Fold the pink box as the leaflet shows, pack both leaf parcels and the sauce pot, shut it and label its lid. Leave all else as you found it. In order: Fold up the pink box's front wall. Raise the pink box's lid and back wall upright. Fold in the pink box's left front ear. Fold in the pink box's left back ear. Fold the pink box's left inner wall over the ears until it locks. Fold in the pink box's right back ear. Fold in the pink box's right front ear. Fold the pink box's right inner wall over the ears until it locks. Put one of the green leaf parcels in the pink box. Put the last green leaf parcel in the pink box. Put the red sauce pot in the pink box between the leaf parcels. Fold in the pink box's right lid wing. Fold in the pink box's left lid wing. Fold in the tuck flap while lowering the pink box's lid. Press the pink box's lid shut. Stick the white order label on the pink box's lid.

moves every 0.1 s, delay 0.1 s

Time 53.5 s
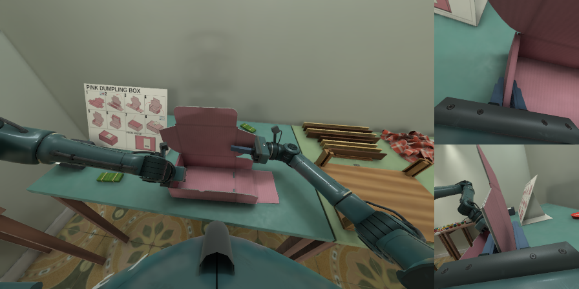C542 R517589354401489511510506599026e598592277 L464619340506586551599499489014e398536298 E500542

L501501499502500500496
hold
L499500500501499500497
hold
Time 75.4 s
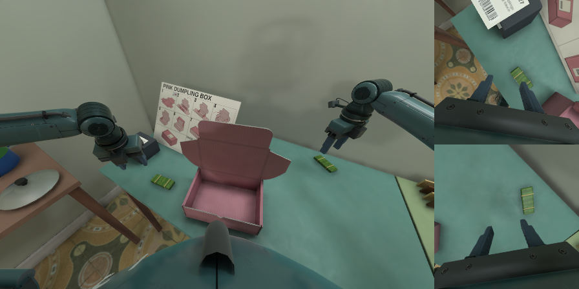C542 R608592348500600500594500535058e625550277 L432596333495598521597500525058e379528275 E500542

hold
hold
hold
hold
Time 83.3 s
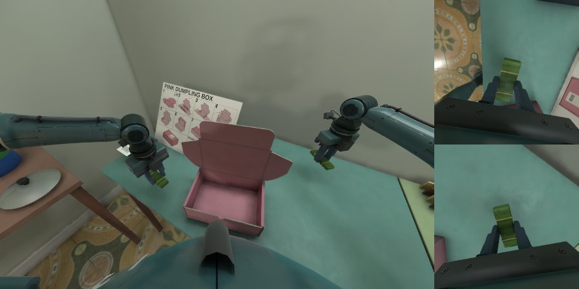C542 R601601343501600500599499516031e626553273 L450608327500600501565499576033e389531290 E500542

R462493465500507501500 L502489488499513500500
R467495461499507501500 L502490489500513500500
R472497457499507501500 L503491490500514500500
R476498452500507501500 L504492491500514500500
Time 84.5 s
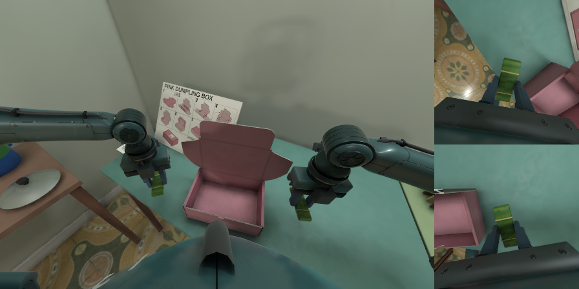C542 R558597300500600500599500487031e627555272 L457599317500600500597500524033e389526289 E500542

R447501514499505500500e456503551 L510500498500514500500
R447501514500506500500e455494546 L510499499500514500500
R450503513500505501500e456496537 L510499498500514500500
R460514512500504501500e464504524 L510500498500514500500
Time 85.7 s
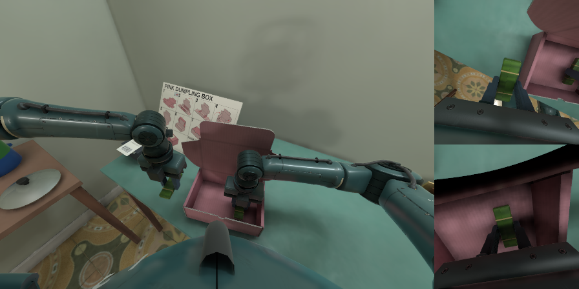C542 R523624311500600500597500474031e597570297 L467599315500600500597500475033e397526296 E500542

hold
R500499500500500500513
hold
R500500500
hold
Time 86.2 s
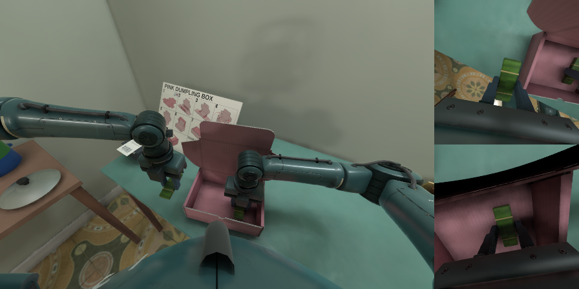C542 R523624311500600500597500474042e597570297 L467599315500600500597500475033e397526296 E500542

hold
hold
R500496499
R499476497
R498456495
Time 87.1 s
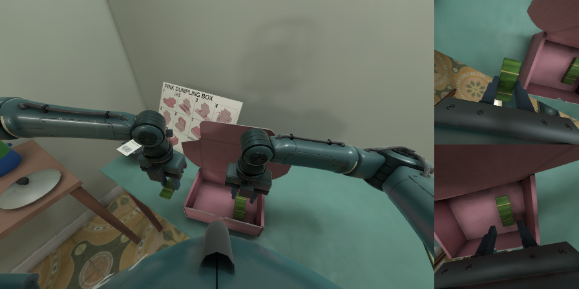C542 R524603307500600500597500474048e597560301 L467599315500600500597500475033e397526296 E500542

R550495488
R553498488 L502500500
R554499488 L511500500
R553499490 L524500500
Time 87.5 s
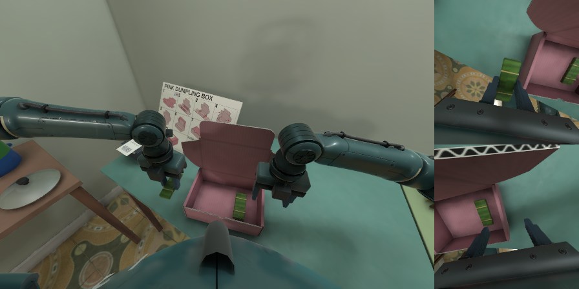C542 R544598302500600500597501474074e616556287 L467599315500600500597500475033e397526296 E500542

R549499497500499499500 L537500500
R545499505 L545501500
R539500517501499499500 L547503500e543498522
R534500527503498499500 L544506500
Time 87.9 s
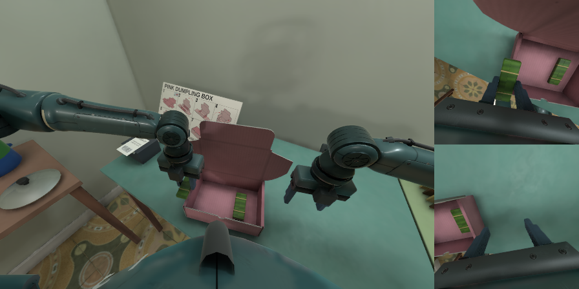C542 R565598300500600501597500475074e631549265 L482599315500600500597501475033e410526305 E500542

R527500539504498500500 L531519502
R522500547504498499500e497500509 L517532504
R517501551504497499500e492502519 L507542505
R513501553504496499500e491504522 L502544504
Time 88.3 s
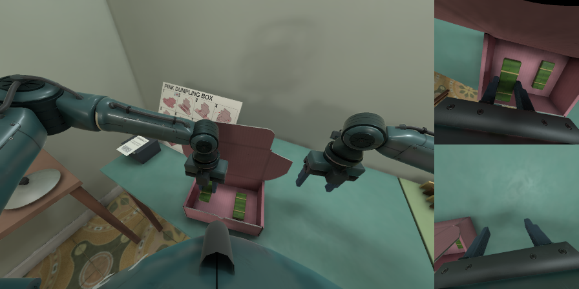C542 R578597316500600505598501478074e632547262 L496607316499600500597501475033e425530311 E500542

R506502553505496499500 L500537502
R499502553506496499500 L500527501
R491502553506496499500 L500514500
R485502553506496499500 L500504500
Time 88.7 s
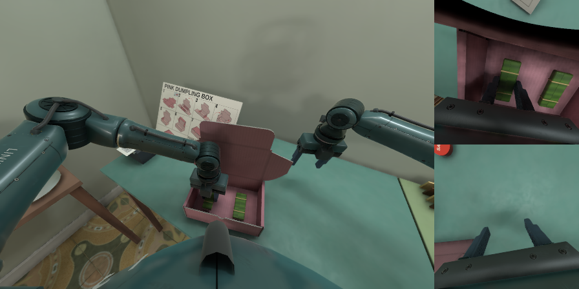C542 R582598339501599512599501484074e627550273 L496623317499600500597500475033e428540312 E500542

R479503553506496499500
R476504553507496499500
R475503553507495499500e467501533
R475503552507495499500e464498533
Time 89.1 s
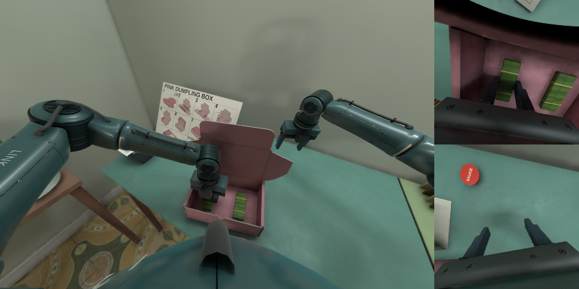C542 R574600362501598520600501490074e615554289 L496624317500600500597500475033e428540312 E500542

R475503552507496499500
R475504552507496499500
R475505550506495499500
R477509544506496499500
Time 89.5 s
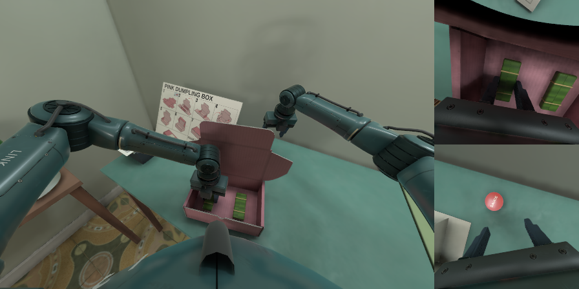C542 R564601385500596529600500497074e598553302 L496625317500600500597500475033e428540312 E500542

R485517528505498500500
R493524512
R497517503
R498506500
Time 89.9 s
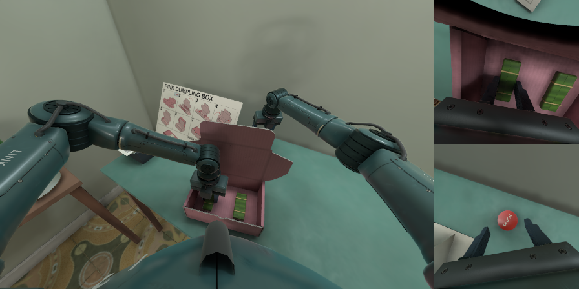C542 R559609397500594534600500501074e584556308 L496625317500600500597500475033e428540312 E500542

hold
hold
R500515503500499500500 L500500500500500500513
R500530504
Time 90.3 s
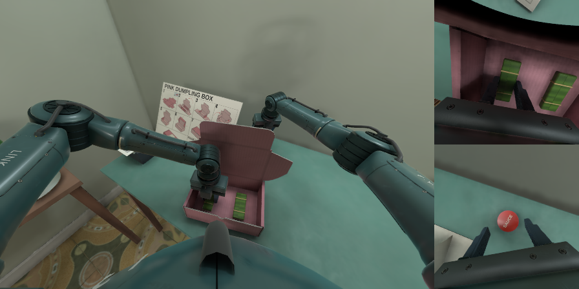C542 R558610397500594534600500501074e584556308 L496625317500600500597500475033e428540312 E500542

R500533503
R500527501 L500496500
R500515500 L499478498
L499458495
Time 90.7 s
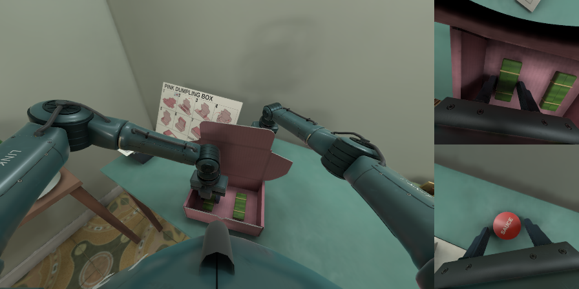C542 R558623399499594534600500502074e578561308 L496624317500600500597500475046e428540312 E500542

L498449493e491470496
L495451492501501500500e488470494
L484460495504505498500e476473488
L473471498507508497500e465480483
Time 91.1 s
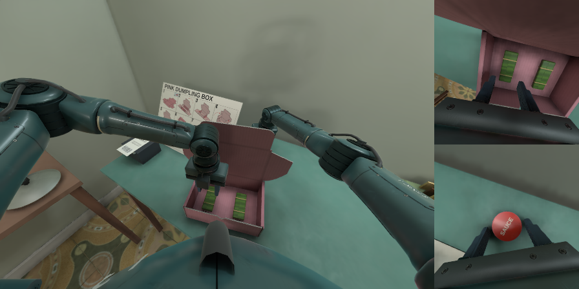C542 R558624399499594534600500502074e578562308 L495604314500600501597500474046e423529310 E500542

L471480500508509498500
L476486501507508498500
L487493501504505499500
L496498501
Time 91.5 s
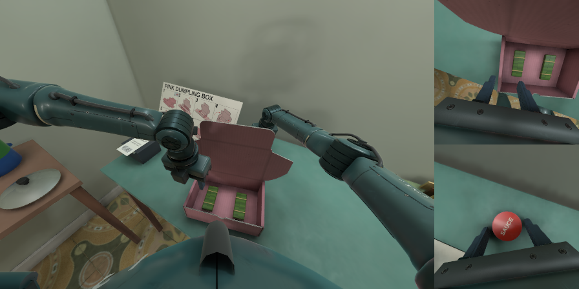C542 R558623399499594534600500502074e578562308 L484594314505599512593500462046e409522303 E500542

hold
hold
R500500499500500500497
hold
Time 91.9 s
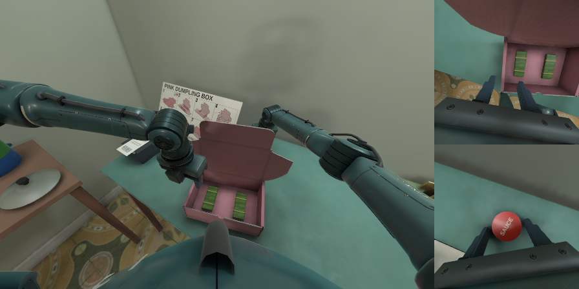C542 R558624399499594534600500502074e578562308 L483593314505599513592500461046e407522302 E500542

R500501500500500500497
hold
R499500500500500500497
hold
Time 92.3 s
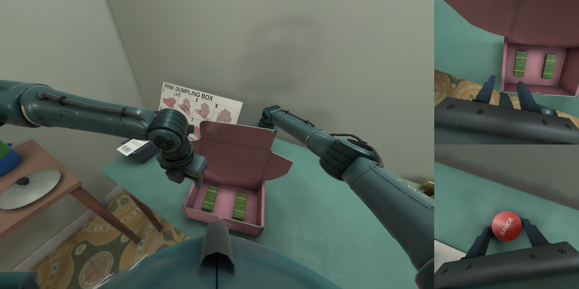C542 R558624399499594534600500502068e578562308 L483593314505599513592500461046e408522302 E500542

R500500500500500500497
hold
R500500500500500500497
hold
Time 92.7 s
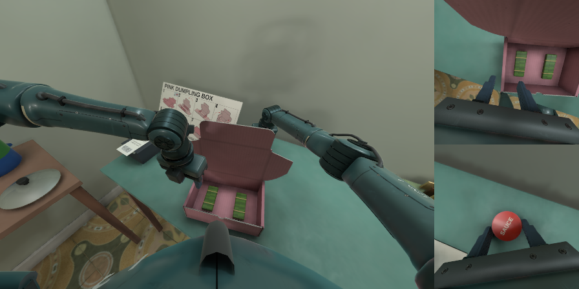C542 R558624399499594534600500502062e578562308 L483593314505599513592500461046e408522302 E500542

R500500500500500500497
hold
hold
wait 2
R502483497e513491499
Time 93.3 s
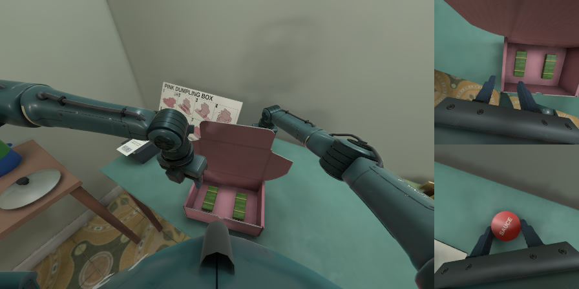C542 R558624399499594534600500502056e578562308 L483593314505599513592500461046e408522302 E500542

R503466494
R504458492
R504463492
R503477496
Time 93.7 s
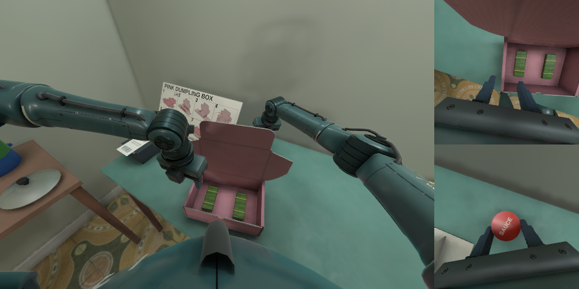C542 R559612396499594534600500502056e586557307 L483593314505599513592500461046e408522302 E500542

hold
R499500500
hold
B499500499
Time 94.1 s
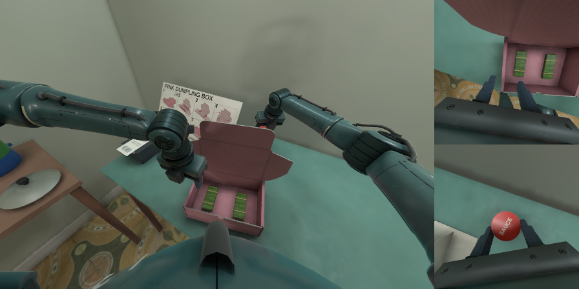C542 R560606395499594534600500502056e588555307 L483593314505599513592500461046e408522302 E500542

R500500500 B491500493
B476500483
B461500472
B451501465
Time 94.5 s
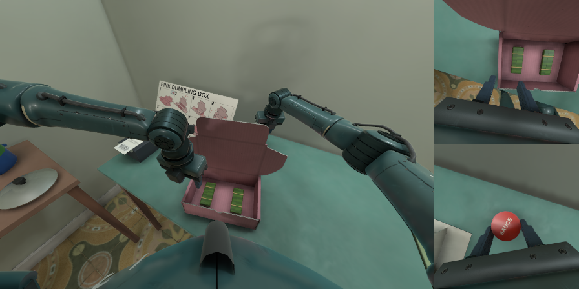C542 R560607395499594534600500502056e587555309 L483593313505599513592500461046e407522303 E500542

B449501464
B456501469
B469501478
B486500490
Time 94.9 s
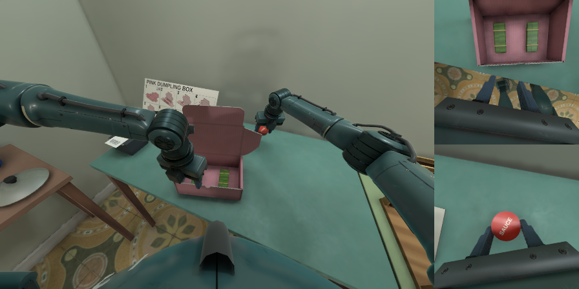C542 R560606395499594534600500502056e587555310 L483593314505599513592500461046e407522304 E500542

hold
hold
hold
hold
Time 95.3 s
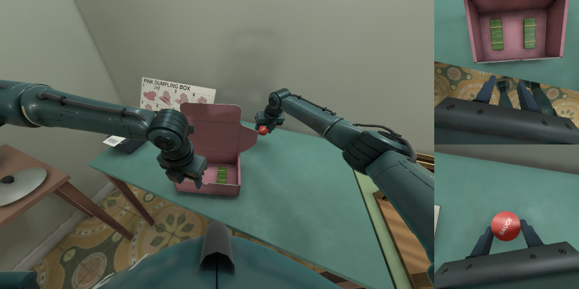C542 R560606395499594534600500502056e588555306 L483593314505599513592500461046e408522302 E500542

hold
hold
R503495488500497500500 L492499506496494497497
R507490475500493500500 L484497512492488494496
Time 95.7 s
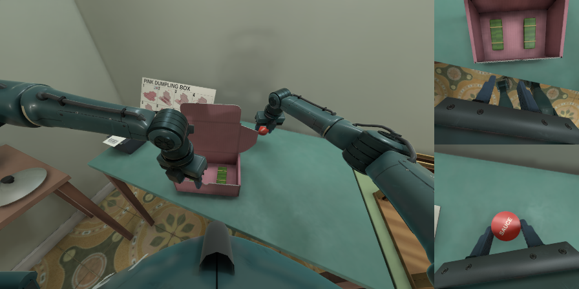C542 R560606395499594534600500502056e588555307 L483593314506599512592499462046e408522302 E500542

R510486464500489500500 L480496514490486493500
R510484456500486500500 L481496514490487494497
R507486450499485500500 L481496514490487494500
R502490448499485500500 L481496514490486494497
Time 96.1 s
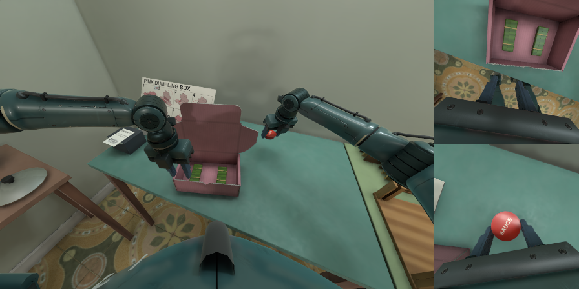C542 R564600378494594534598500520056e605555298 L474592320514599499597486483039e398525297 E500542

R496494448499485500500e531494472 L481496514490486494500
R492498447499484500500 L482496515491486494500
R489499448499484501500 L482496515491486494500
R487500450499485501500 L482496515490487493500
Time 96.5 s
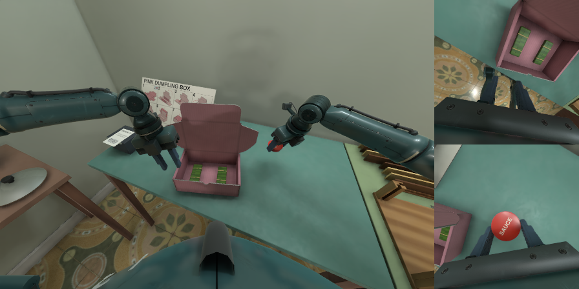C542 R561598355486594531591499542056e619554285 L466590327525596489597476507036e392529292 E500542

R482500455499485500500 L482496515490487493500
R476500464499486500500 L482496515491486494500
R469501474499487500500 L481496515490486494500e496502496
R462501484500487500500 L482495515490486494500
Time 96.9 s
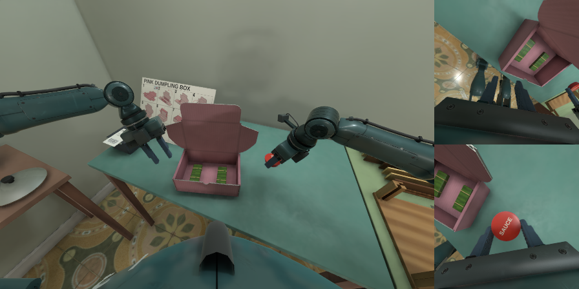C542 R553598338480594527580500560056e624554278 L458588333538591481590469531036e388532289 E500542

R455500494500488500500 L482495516491486494500
R450500501499489500500 L482495516491487494500
R448500504499490500500 L482496516490487493500
R447500505500490500500e463503532 L483495516490486493500
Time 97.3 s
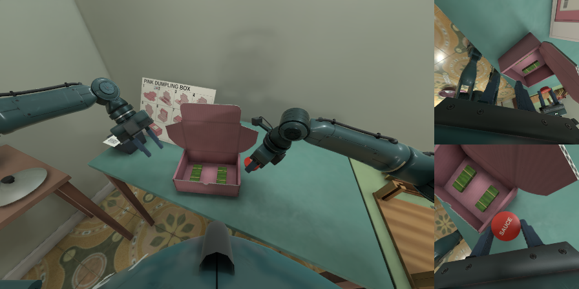C542 R532598336476594523568500573056e614557289 L450586340551583478578467553036e387534287 E500542

R447500506500490501500 L485494516491486494500
R447500506500490501500 L488494516491487494500
R447500506500490500500 L492493515490487494500
R449502506501490500500 L495493514490486494500
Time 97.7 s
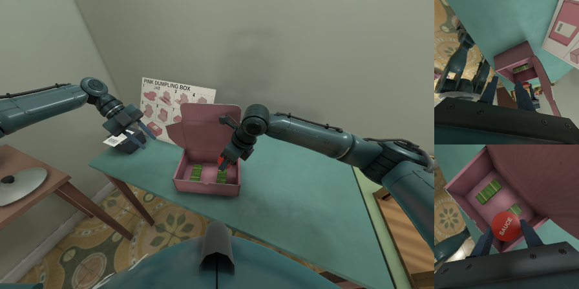C542 R509598338472594518556501583056e596558302 L444583348563574478562469573036e387536288 E500542

R461514506501492500500 L499491514490486494500
R476528506500495501500 L503490514491486493500
R489540507500498501500 L507490514491486493500
R498546507e496518495 L509490514490486494500
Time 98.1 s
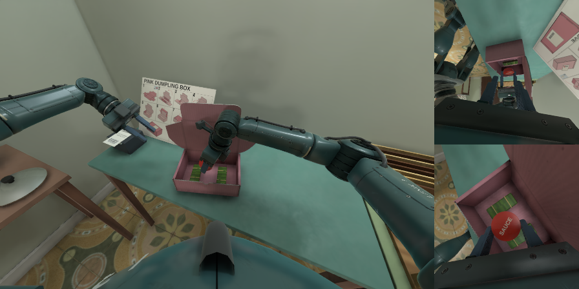C542 R494607341471594515547501588056e581562307 L444579354575564482541476588036e389538290 E500542

R501541505e500508497 L510489514490486494500e504508504
R501531502e499513495 L510489513490487493500e502512502
R500516500 L509489513490487493500e502511500
L509490513491487494500e501508500
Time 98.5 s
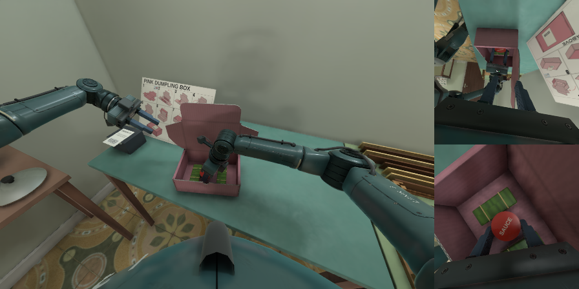C542 R494623343471594515547500588056e579568306 L448574360583554489520488597036e391541292 E500542

L505494508495492497500e500505499
L501498503
hold
L500500500
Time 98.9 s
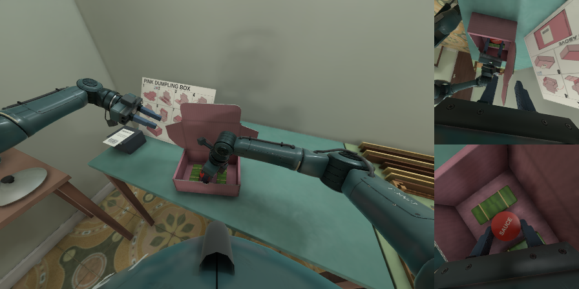C542 R494623343470594516547500588056e579569305 L450572363586550494511494599036e391543292 E500542

hold
hold
R500500501
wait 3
R500500500500500500513
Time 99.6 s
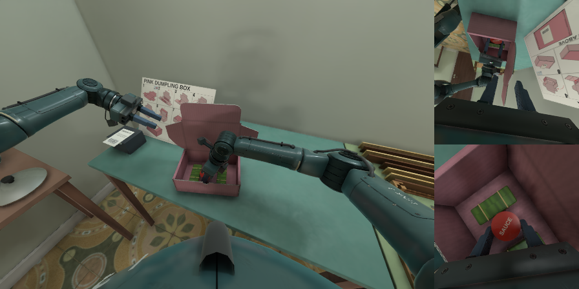C542 R494623343470594516547500588056e579569305 L450572363586550494511493599036e391543292 E500542

hold
hold
hold
R502488498
